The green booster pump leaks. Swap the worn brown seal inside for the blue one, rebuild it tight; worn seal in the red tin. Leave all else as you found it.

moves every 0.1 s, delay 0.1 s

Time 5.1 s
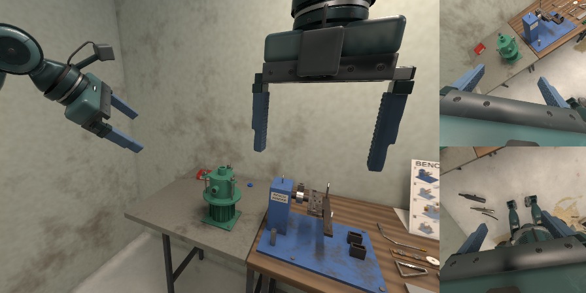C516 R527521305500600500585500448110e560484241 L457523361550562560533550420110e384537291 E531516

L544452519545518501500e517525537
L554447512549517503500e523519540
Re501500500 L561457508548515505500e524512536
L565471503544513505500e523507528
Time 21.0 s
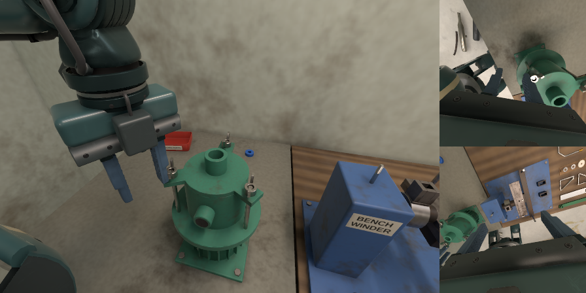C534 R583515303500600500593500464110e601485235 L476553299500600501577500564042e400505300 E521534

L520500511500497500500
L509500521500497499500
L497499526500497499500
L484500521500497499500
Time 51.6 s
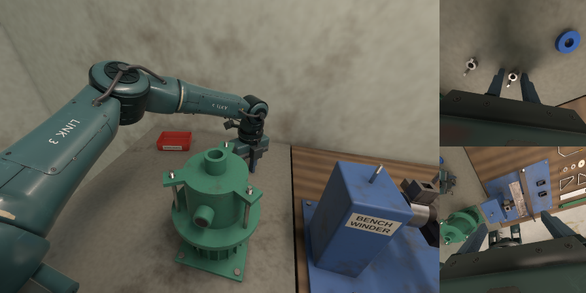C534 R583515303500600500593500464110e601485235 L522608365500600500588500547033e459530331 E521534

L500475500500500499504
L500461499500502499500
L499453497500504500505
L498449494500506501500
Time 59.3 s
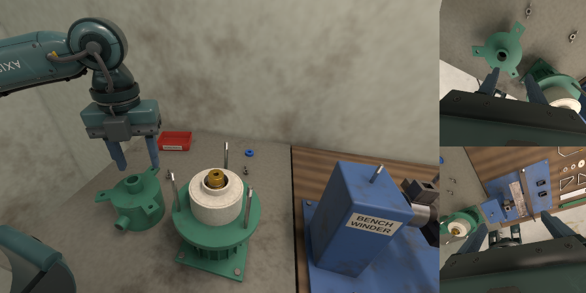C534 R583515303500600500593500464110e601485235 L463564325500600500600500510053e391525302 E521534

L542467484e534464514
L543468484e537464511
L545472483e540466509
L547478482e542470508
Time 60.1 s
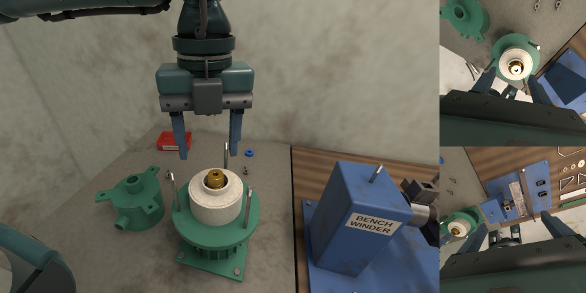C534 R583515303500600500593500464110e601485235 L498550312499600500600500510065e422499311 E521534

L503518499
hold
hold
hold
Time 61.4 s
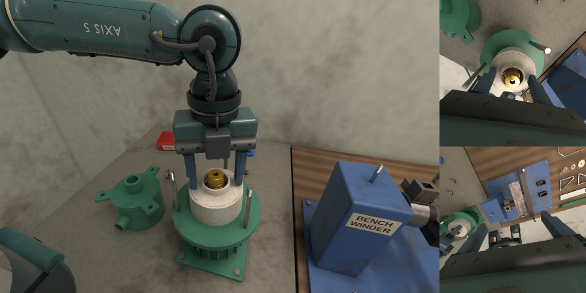C534 R583515303500600500593500464110e601485235 L500564312500600500600500510065e424503316 E521534

L500500500500500500460
L500500500500500500460
L500500500500500500490
L500498500500500500490
L500487500500500500490e500493495
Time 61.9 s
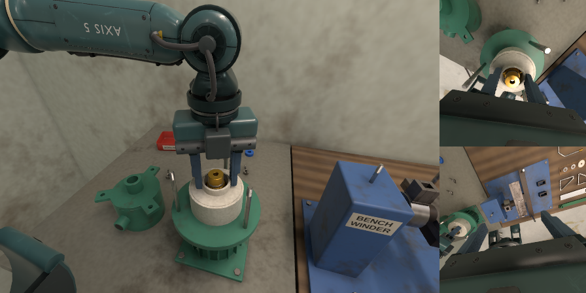C534 R583515303500600500593500464110e601485235 L500564312500600500600500510048e424503316 E521534

L500472500e499489492
L500458499e500486490
L501449500e502485489
L503445504e507484489
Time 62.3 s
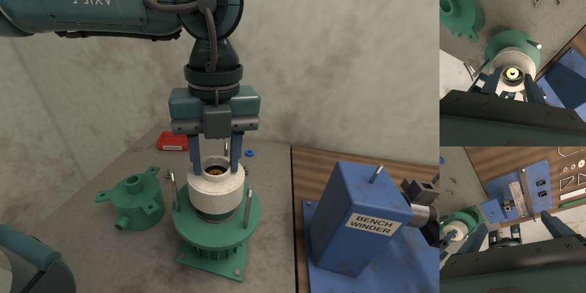C534 R583515303500600500593500464110e601485235 L500553312500600500600500510048e424500313 E521534

L507448509e513485491
L515462521e522489498
L523476534e530494505
L529492543e536500510
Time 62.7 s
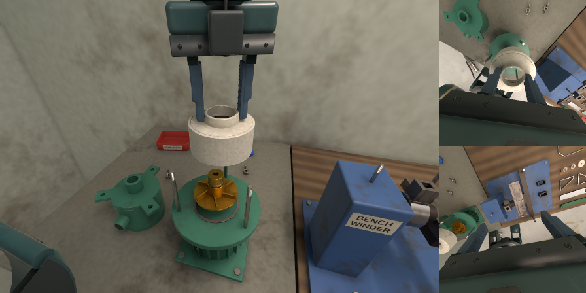C534 R583515303500600500593500464110e601485235 L503532316500600500600500510048e430493310 E521534

L531505545e537505512
L529519542e533511514
L526531538e527515515
L520543530e518518516
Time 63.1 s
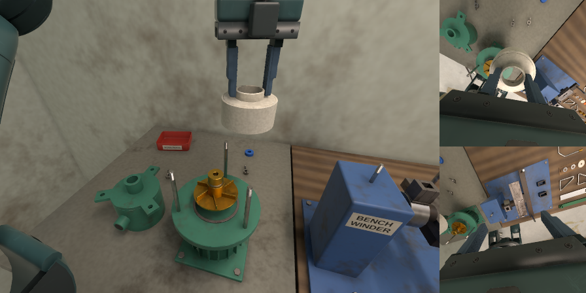C534 R583515303500600500593500464110e601485235 L515533334500600499600501510048e445495315 E521534

L514551520e509520515
L507555511e501521514
L503557505e498521513
L501556502e497520512
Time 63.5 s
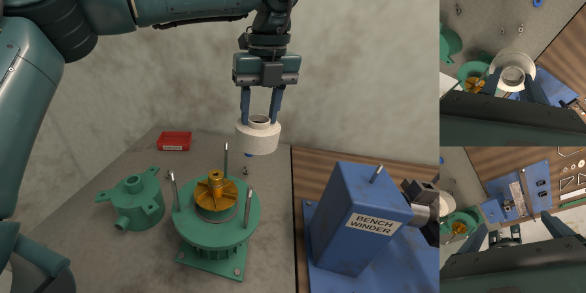C534 R583515303500600500593500464110e601485235 L522553343500600500600500510048e450504321 E521534

L500556501e499520511
L500555500e500521510
L500554500e502522510
L500547500500499500500e503519508
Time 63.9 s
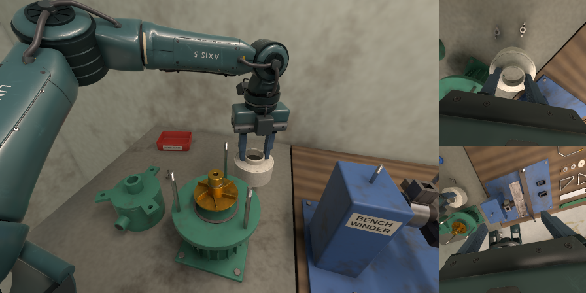C534 R583515303500600500593500464110e601485235 L522578344500600500600500510048e449512326 E521534

L500538500e503515506
L500525500
L500515500
L500506500
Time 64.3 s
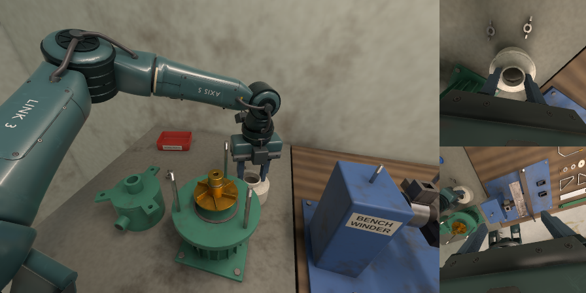C534 R583515303500600500593500464110e601485235 L522595344500600500599500511048e451519328 E521534

hold
hold
L500503500500500500517
hold
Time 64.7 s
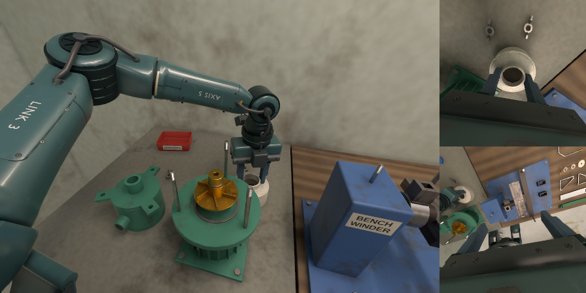C534 R583515303500600500593500464110e601485235 L522595344500600500599500511048e451520329 E521534

hold
hold
L500497500
L500486500
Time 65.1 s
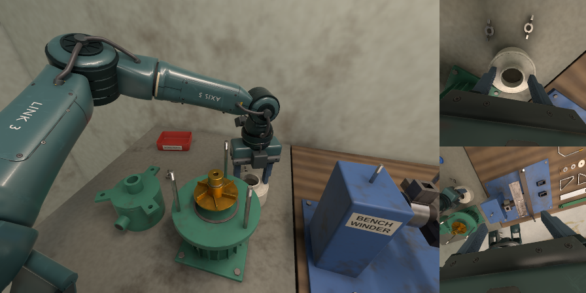C534 R583515303500600500593500464110e601485235 L522596344500600500599500511065e451520329 E521534

L500471500500500500492
L500457499500499500500
L499448498500498500486
L498444497500497500500e496475489
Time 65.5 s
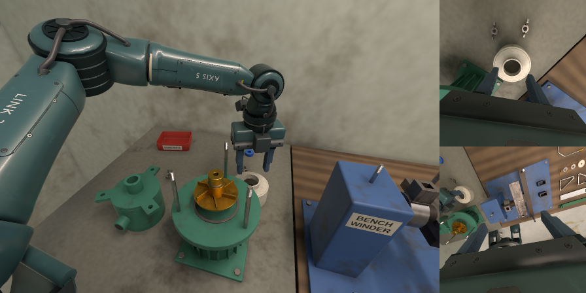C534 R583515303500600500593500464110e601485235 L522582343500600500599500511053e450516327 E521534

L497444496500497500493e497475487
L496443493500497500500e496476486
L493448489499497500500e494479487
L488458483500497500500
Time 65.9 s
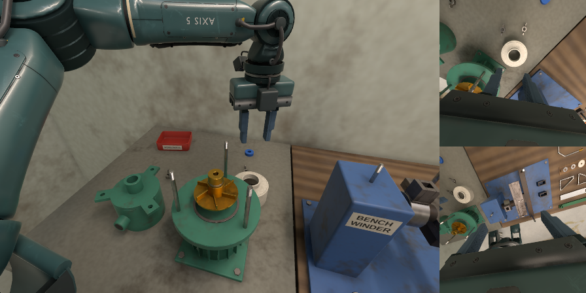C534 R583515303500600500593500464110e601485235 L520558341500600500599500516042e448505322 E521534

L482471475500498500500
L476487466500498501500
L472497459500497500500
L469504455499497500500e464495487
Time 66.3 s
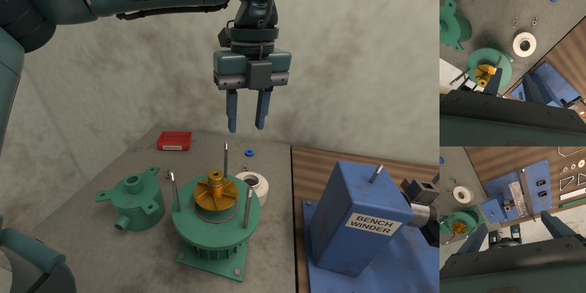C534 R583515303500600500593500464110e601485235 L512548329500600501598500520042e439499317 E521534

L470509456499497500500e467497487
L477515466e476501492
L486518479500498500500
L493513490
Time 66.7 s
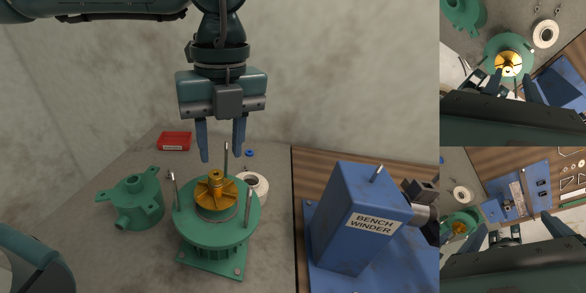C534 R583514303500600500593500464110e601485235 L501552313500600501597500523042e426498312 E521534

hold
hold
hold
L500510500499500500497
L500518500
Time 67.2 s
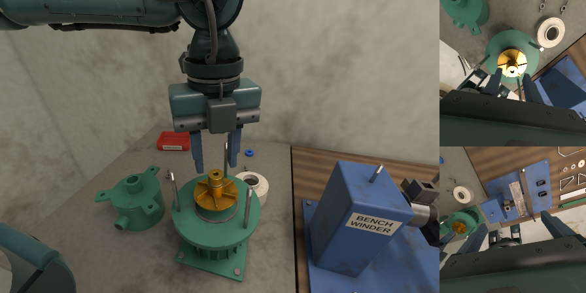C534 R583515303500600500593500464110e601485235 L500554311500600500597500524042e424499312 E521534

L500516501
L501508500
L506503494
L512501490
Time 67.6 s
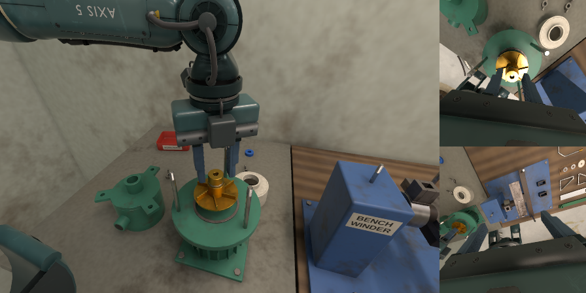C534 R583515303500600500593500464110e601485235 L500560312500600500597500524039e424501314 E521534

L515500490
L516500494500500500500e517492500
L519500501
L519500508
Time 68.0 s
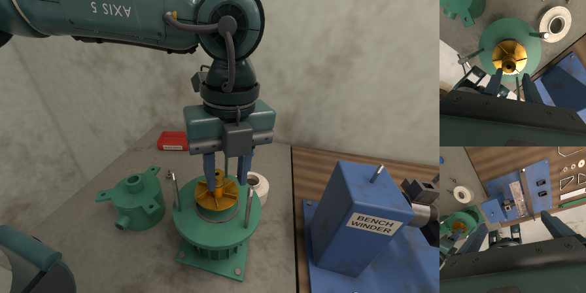C534 R583514303500600500593500464110e601485235 L505560307499600499597501524040e431499315 E521534

L512500512
L505500517
L499500519
L494501519
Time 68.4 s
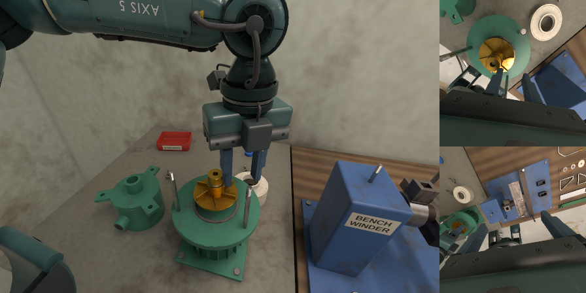C534 R583515303500600500593500464110e600485235 L510560311500600499597500525039e435499316 E521534

L492501517
L489501513
L485501508
L482501501
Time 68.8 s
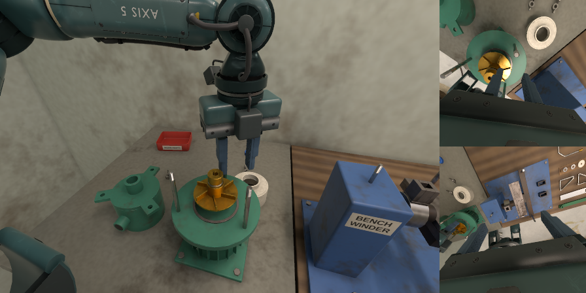C534 R583515303500600500593500464110e600485235 L508560318501600500597500525039e432501317 E521534

L483501493e486499494
L487500488
L494500483
L501501480
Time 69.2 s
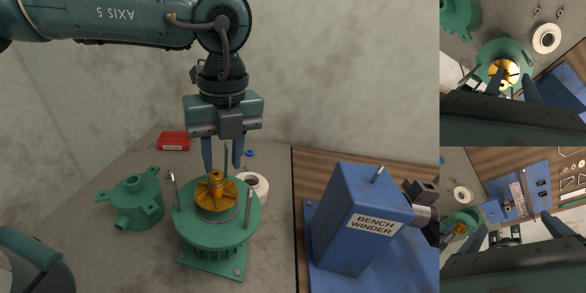C535 R583515302500600500593500464110e601485234 L502560317500600501597500524040e426501315 E521534

L507501481
L508500484
L512499489
L516499493
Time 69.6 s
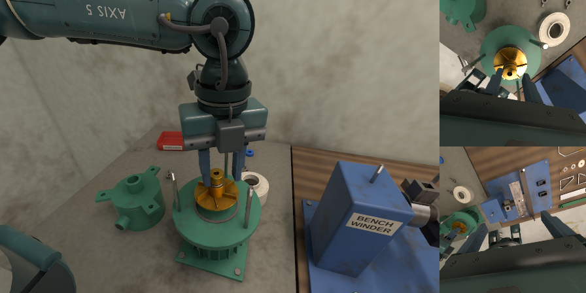C534 R583515303500600500593500464110e601485235 L502560310499600500597501524040e428500314 E521534

L520499500
L519500507
L512500512
L506500517e504500501
